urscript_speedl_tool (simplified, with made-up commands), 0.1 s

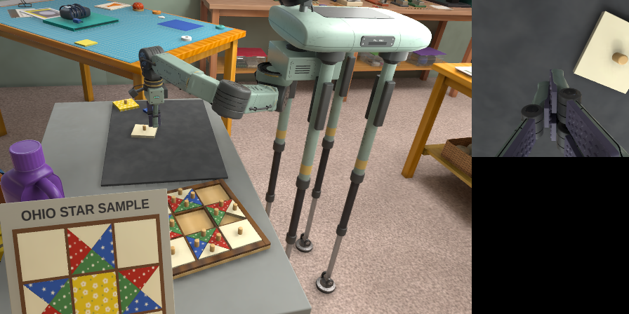R -250 655 1243, -1 100 0, -41 -1 91, 0. Base. Camera 750, 4 53 85, 100 -7 0

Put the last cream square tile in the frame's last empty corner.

speedl(in_tool([-0.002, -0.005, -0.008, -0.04, 0.04, 0.00]), a=5)
rq_move(204)
set_base([0.000, 0.000, 0.00])
